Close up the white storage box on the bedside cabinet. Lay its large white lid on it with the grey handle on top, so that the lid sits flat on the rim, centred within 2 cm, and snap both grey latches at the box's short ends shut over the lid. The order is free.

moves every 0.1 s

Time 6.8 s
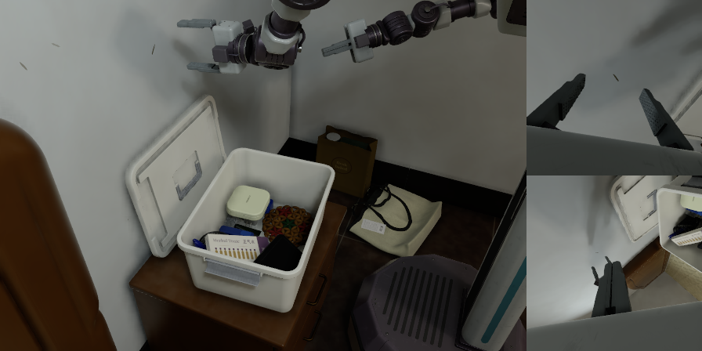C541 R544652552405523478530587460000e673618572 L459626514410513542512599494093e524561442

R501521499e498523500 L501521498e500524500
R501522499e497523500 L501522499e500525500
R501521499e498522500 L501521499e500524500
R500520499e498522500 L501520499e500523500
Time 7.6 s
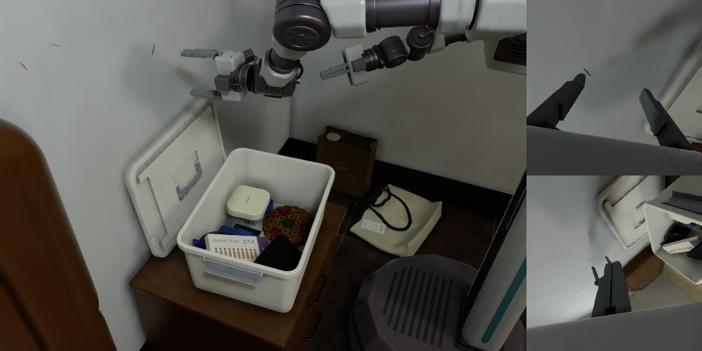C541 R544670552405523478530587461000e673636572 L459644514410513542512599494093e524579442

R500519499e498522501 L501519499e500523500
R500521499e498523500 L501521499e500524500
R501521499e498523500 L500521499e500524500
R501523499e498523500 L500523499e500526500
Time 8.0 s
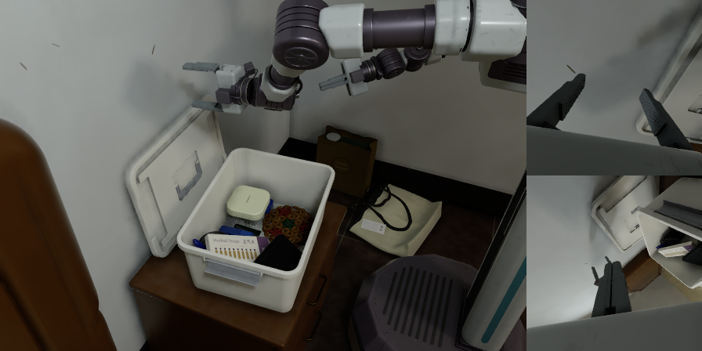C541 R544678552405523478530587461000e673645572 L459652514410513542512599494093e523588442

R501521499e498522500 L501521499e500524500
R500521499e498522500 L501521498e500524500
R500519499e498522500 L501519499e500522500
R501521499e498523500 L501522499e500524500
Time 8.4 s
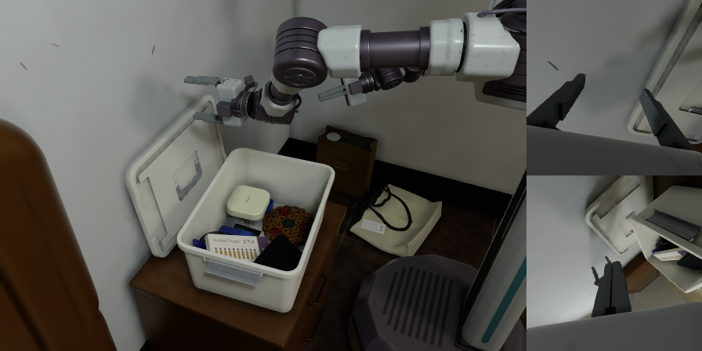C541 R544688552405523478530587461000e673654572 L459662514410513542512599494093e523597442

R501521499e498523500 L501521499e500524500
R501522499e498523500 L501522499e500525500
R500520499e498522500 L501520499e500523499
R500521499e498522500 L501521499e500524500
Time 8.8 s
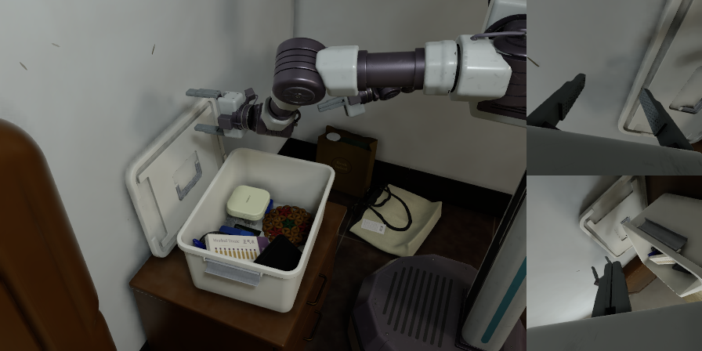C541 R544697552405523478530587461000e673664572 L459671514410513542512599494093e524606442

R500521499e498522500 L501521498e500524500
R501522499e498522500 L500521499e500524500
R501521499e498522500 L500521499e500524500
R501520499e498522500 L501520499e500523500
